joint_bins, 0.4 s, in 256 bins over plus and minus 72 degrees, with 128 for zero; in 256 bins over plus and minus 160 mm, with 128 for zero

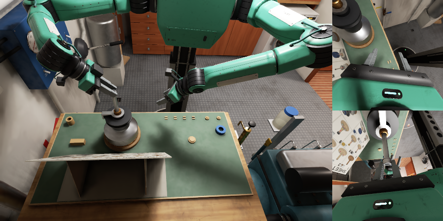R joints 77 68 -77 106 -56 80 -73, 508 -282 1216, -20 61 -77, -95 -30 0, 23. L joints 97 17 -120 112 -68 26 -38, 401 -101 1096, -25 -59 -77, -92 38 1, 59. Torso joints 835. Base. Camera 980 -78 1685, -65 0 -76, -7 100 6

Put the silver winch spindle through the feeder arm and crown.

120 127 126 127 123 121 122 31 128 128 128 128 128 128 128 138 128 128 128 128
